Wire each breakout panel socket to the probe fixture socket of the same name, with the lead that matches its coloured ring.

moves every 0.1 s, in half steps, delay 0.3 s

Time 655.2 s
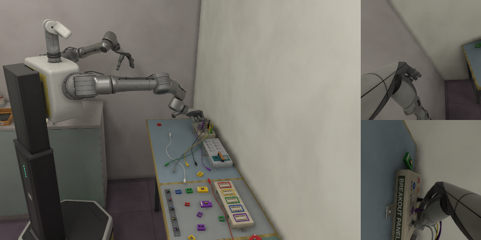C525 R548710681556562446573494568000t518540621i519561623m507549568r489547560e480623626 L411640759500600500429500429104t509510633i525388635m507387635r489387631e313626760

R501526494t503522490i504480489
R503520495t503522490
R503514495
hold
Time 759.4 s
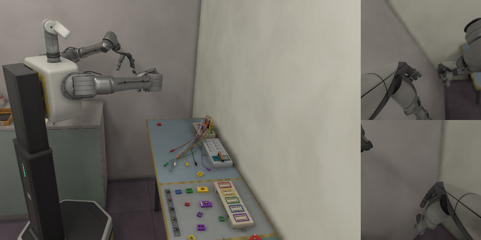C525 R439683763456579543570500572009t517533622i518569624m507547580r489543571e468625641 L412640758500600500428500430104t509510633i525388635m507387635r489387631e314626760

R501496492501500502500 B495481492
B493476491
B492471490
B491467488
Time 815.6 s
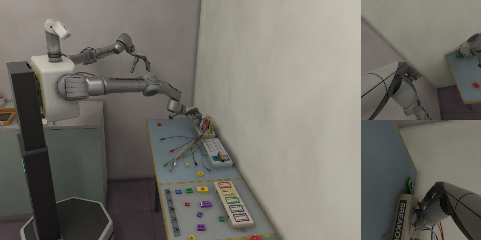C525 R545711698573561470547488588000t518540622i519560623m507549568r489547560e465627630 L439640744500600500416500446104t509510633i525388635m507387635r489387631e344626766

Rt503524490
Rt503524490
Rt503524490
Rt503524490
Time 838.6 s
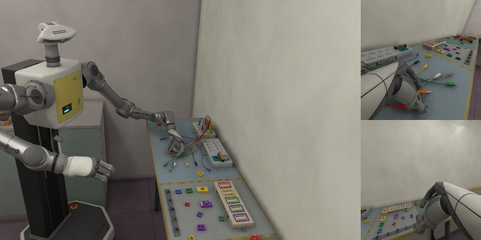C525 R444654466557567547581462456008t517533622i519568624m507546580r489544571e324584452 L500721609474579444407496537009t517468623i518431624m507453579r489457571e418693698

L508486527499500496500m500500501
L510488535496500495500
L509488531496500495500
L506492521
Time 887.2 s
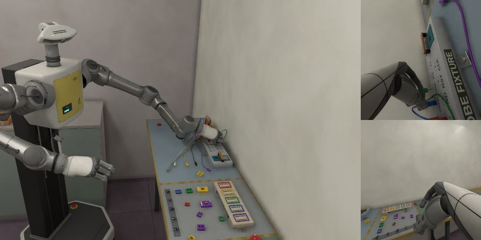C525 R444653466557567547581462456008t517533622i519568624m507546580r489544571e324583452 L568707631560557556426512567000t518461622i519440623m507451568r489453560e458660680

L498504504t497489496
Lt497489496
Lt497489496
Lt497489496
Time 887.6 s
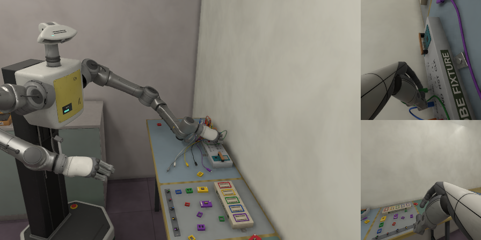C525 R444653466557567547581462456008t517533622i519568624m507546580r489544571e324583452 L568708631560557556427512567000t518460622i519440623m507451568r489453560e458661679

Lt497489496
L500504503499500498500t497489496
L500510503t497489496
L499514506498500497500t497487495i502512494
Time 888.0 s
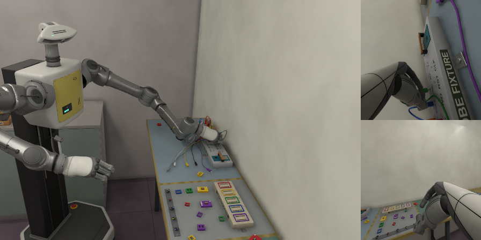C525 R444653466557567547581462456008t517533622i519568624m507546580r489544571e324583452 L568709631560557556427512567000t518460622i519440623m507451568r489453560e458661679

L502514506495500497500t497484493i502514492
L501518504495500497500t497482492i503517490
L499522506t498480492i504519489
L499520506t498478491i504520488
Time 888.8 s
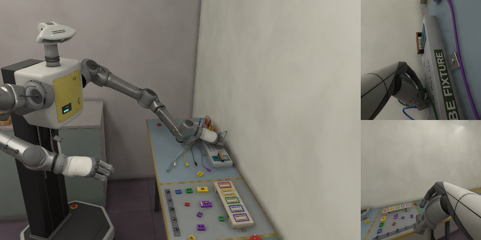C525 R444653466557567548581462456008t517533622i519568624m507546580r489544571e324584452 L569712631562556555427516566000t518460621i520440623m507451568r489453560e457664678

Lt498477490
Lt498477490
L501512507t498477490
L499514506t497477490
L499516506t497477490
Lt497477490
L498508504501500502500t502477490
L497500502504500505500t502477490e507488499
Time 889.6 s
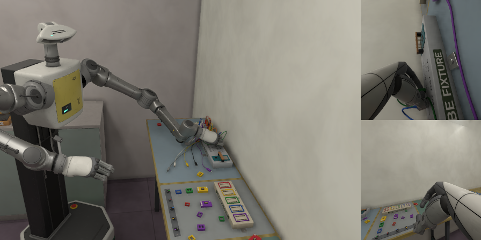C525 R444653466557567548581462456008t517533622i519568624m507546580r489544571e324584451 L569712631562556555427516566000t518460621i519440622m507451568r489453560e457665677

L496494501505500503500t502477490
L496492501504500502500t502477490
L496492501t502477489
L496492501t502482492i504516491m500500499r500500499
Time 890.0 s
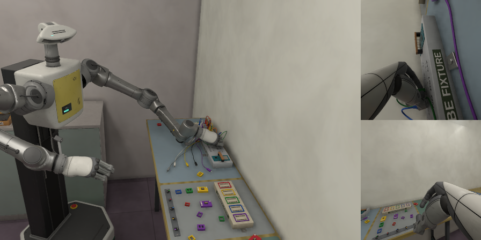C525 R444654466557567547581462456008t517533622i519568624m507546580r489544571e324584452 L569713631561557555427514566000t518460622i519440622m507451568r489453560e457664677

Lt502482492i504517490
Lt502480491i504519489
Lt503477489i505521487
L496496501t501488495i502511494
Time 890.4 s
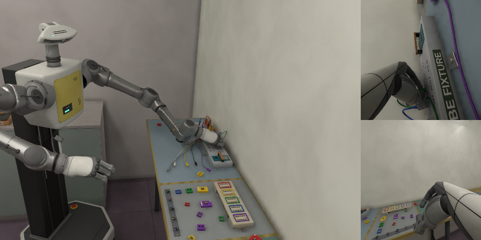C525 R445653466557567547581462456008t517533622i519568624m507546580r489544571e324583452 L569712631560556556426512567000t518460622i519440623m507451568r489453560e458663678

L497498502t500501500i500501500
L497500502i500499500
L497498502t500501500
L491482495i500500499
L479456483t500501500i500500499
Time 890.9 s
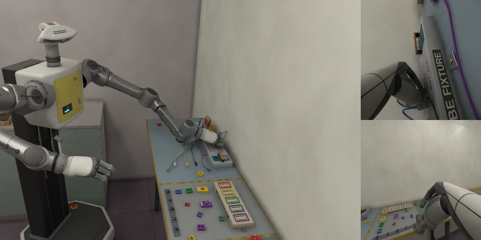C525 R444653466557567547581462456008t517533622i519568624m507546580r489544571e324583452 L568712631560556556427512567001t518461622i519438624m507451567r489453559e458663678

L466434473491498505500t500503500i500498499
L460426468476492509500m500501503r500501502
L462426469464486513500i500497501m500501506r500502505e509474511
L471430477457482516500t500501500m500501506r500501505e509476508
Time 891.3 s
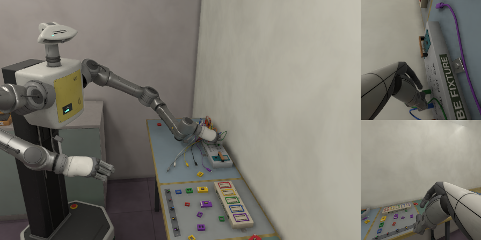C525 R445653466557567548581462456008t517533622i519568624m507546580r489544571e324583452 L565706628560557556426512567002t518462622i519437623m507451567r489453559e458661679

L472444481452480517500t499503500i499497501m500500507r500501506e503486508
L465464479452480517500i499497500m500500506r500501506
L460480478452482517500m500501505r500501505
L458492480451482516500m499501503r500501503
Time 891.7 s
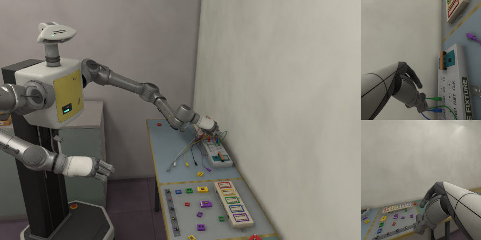C525 R444654466557567548581462456008t517533622i519568624m507546580r489544571e324583452 L557691621546579540417522551006t517465622i519433624m507452574r489455565e459656684

L459500481451480516500r500501502
L459506481452480517500
L461510480452482517500e478534505
L461514480452482517500e474538506
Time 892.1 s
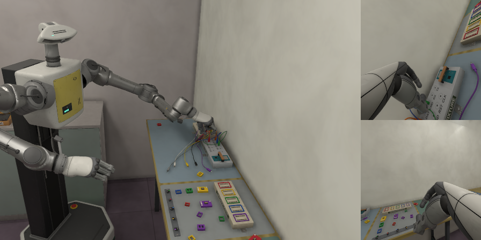C525 R444653466557567548581462456008t517533622i519568624m507546580r489544571e324583452 L547689614531594513408526529009t517467622i518431624m506453579r489456571e455661686

L462520481452482517500e470546504
L462528481451482516500e463554499
L466538483451482516500e458558495
L472548484452482517500
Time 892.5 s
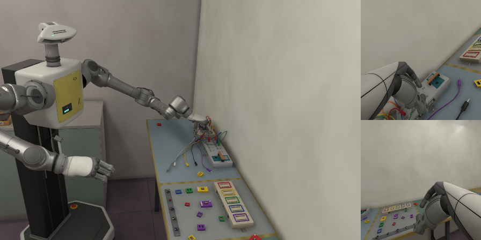C525 R444653466557567548581462456008t517533622i519568624m507546580r489544571e324583452 L539692609520597485403521510009t517467622i518431624m506453579r489457571e451667688

L478556485457484516500
L487560487463486511500
L493562491473488508500
L497558492484492505500
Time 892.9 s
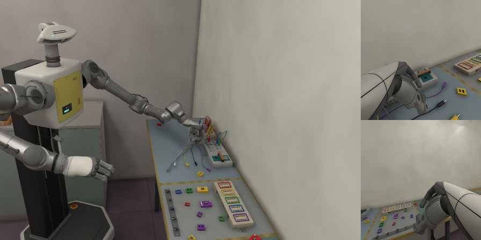C525 R444653466557567547581462456008t517533622i519568624m507546580r489544571e324583452 L532703603511586450401506489009t517467622i518431624m506453579r489457571e439683687

L498542494491496502500
L499518498
hold
L498498501
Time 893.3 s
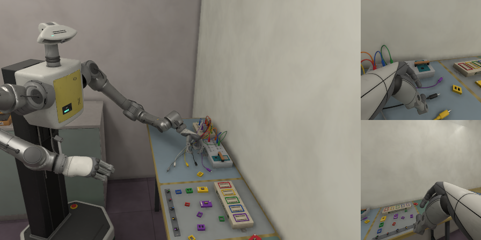C525 R444653466557567547581462456008t517533622i519568624m507546580r489544571e324584452 L531714600510579439401500483009t517467622i518431624m506453579r489457571e433690683

hold
L499502493
L504508476500496500500
L507516467500492500500
L507524464502492499500
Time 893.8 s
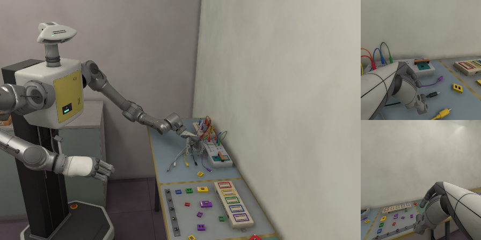C525 R444653466557567547581462456008t517533622i519568624m507546580r489544571e324584452 L531715599511579439402500482009t517467622i518431624m506453579r489457571e432691681

L505524471502494499500e505506461
L502518480
L501514492
L500512500
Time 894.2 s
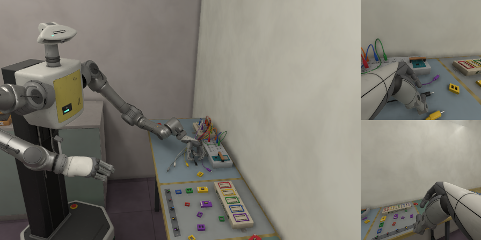C525 R444654466557567547581462456008t517533622i519568624m507546580r489544571e324584452 L533720592514579440402500478009t517467622i518431624m506453579r489457571e433693674

L498506501
hold
Lt500501500
L500502503
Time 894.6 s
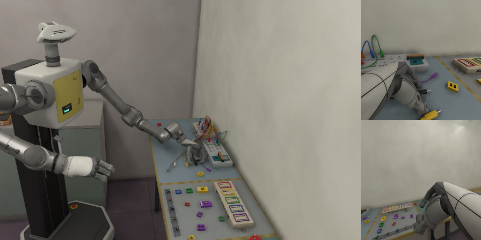C525 R444653466557567547581462456008t517533622i519568624m507546580r489544571e324583452 L533723590514579440403500477008t517467622i518431624m506453579r489457571e432694670

hold
Lt500497500i500503500
Lt501496500i501505500
hold
Lt500496500i500505500
Li500505500
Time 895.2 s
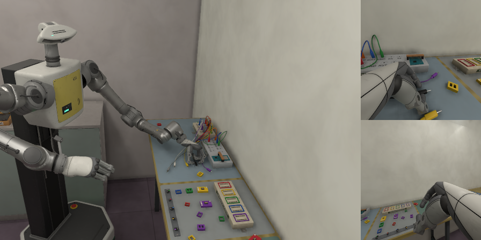C525 R444653466557567547581462456008t517533622i519568624m507546580r489544571e324584452 L534723590514579440403500477007t517466622i518432624m506454579r489457571e433694670

Lt500496500i500505500
Lt501496500i501505500m500499501
Lt500497499i501504498
Lt501488495i502512493m500499498r500499497
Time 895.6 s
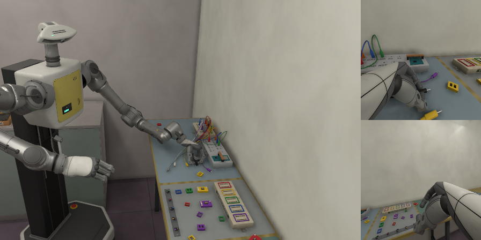C525 R444653466557567547581462456008t517533622i519568624m507546580r489544571e324584452 L534723590514579440403500477001t518462622i519437624m506454579r489457571e433694670

Lt502480491i504520487m500500496r500500497
L498496501t502478490i504521487r500500497
L500488503t502478491m500500497r500500497
L500478503t502480492i504518489m500500497r500500497
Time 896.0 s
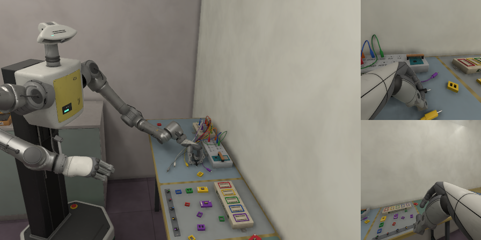C525 R444653466557567547581462456008t517533622i519568624m507546580r489544571e324583452 L533723590514579440403500477000t518461621i519440623m506453577r489456569e432694670

L498470501t501486495i502514493m500500497r500500497
L498466501t500491497i501509496m500500497r500499497
L498468504t501491497m500500497r500499497
L498476504t501491496m500500497r500499497
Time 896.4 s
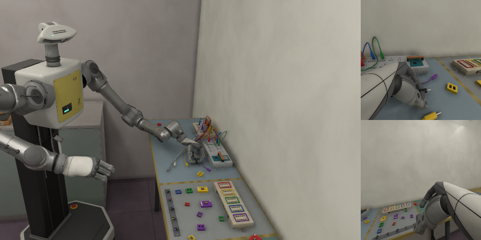C525 R444653466557567547581462456008t517533622i519568624m507546580r489544571e324583452 L534720590514579440403500477000t518460622i519440623m507453574r489456566e433694671

L498488501t501491496m500500497
Lt501491496m500499497r500499498
Lt501490497
Lt501490497m500499499r500498499
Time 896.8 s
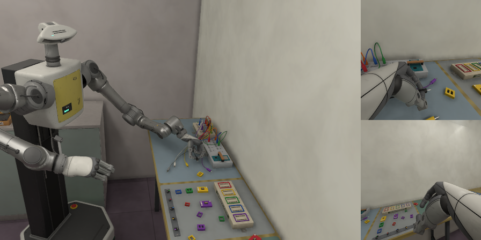C525 R444653466557567547581462456008t517533622i519568624m507546580r489544571e324583452 L534714591514579440403500477000t518461622i519440623m507453570r489455562e434692672

L501480504506502501500t501490497
L505448509517504499500t501490496
L507424512530508496500t501489496i502510495e556448512
L507414515542512495500t501489496e569430509
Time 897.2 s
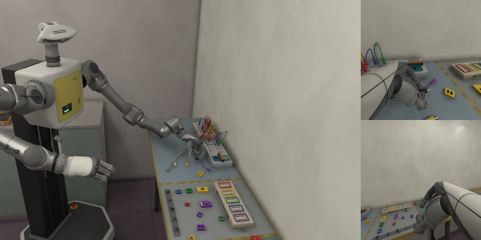C525 R444653466557567547581462456008t517533622i519568624m507546580r489544571e324583452 L533714590514579441403500477000t518460622i519440623m507452568r489453560e435692672

L509414518550514496500t501487495i503513493
L515422522553514496500t501485494i503515492
L517432528553514496500t502483492i503517490
L520444535555514495500t502480491i502519488
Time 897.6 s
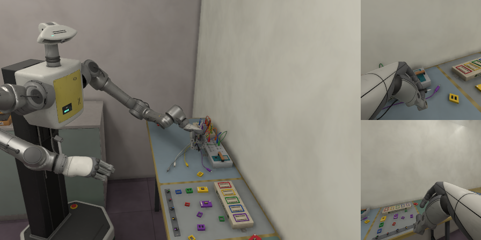C525 R444653466557567547581462456008t517533622i519568624m507546580r489544571e324583452 L536697594513593466401509486000t518460622i520440623m507452568r489453560e448678674

L524456543555516495500t502481492i502517489
L526470549556516496500t501483493i503515491
L527482553555514495500t501489496i502510495m500499499r500500499e528444500
L528492554553514496500t501491497i500509496
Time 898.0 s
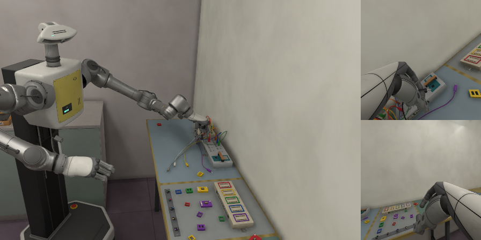C525 R444654466557567547581462456008t517533622i519568624m507546580r489544571e324583452 L540686601515599500401515500000t518460622i519440623m507452568r489453560e457666673

L529502556553514496500t501491497
L530512558552516495500t501491496m500501501r500500501
L531528562552516495500t501489496i501510495
L530542563552514495500t501490496i501509495
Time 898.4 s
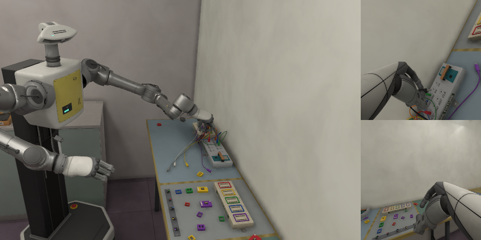C525 R444653466557567547581462456008t517533622i519568624m507546580r489544571e324583452 L546682614520590538403514518000t518460622i520440624m507451567r489453559e463655674

L526562556545512495500t501488496i502511494
L517580540530510496500t501489496i502510495e494522492
L509578524518506496500t501487494i502512493e493526488
L502558509t502484494i503514492
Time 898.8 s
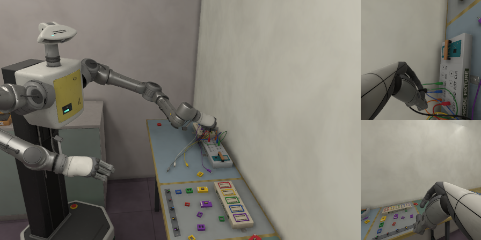C525 R444653466557567547581462456008t517533622i519568624m507546580r489544571e324583452 L554689628529568567406508533000t518461622i519440623m507452568r489453560e464652675

L497538502t502485494i503513493
L497524502t501490497i501508496m500499499r500500499
L497514502t501491496i500509495
hold
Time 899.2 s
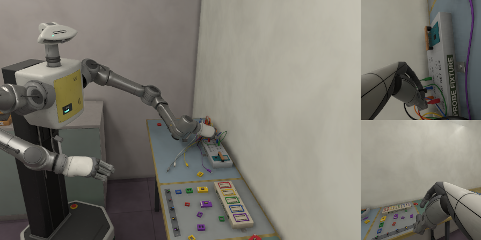C525 R444653466557567547581462456008t517533622i519568624m507546580r489544571e324583452 L556704633533559574407505537000t518460622i521440623m507452568r489453560e462658673

L498500501500500500500t501491496m500500501
hold
hold
hold
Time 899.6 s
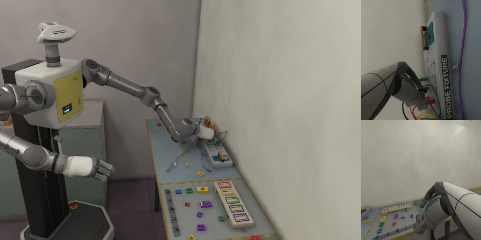C525 R444653466557567547581462456008t517533622i519568624m507546580r489544571e324583452 L556706633533560573407505537000t518460621i519440623m507451567r489453559e461659672

L498504504500504500500
L497508502500508500500
L496506495
L496502488
L495500484
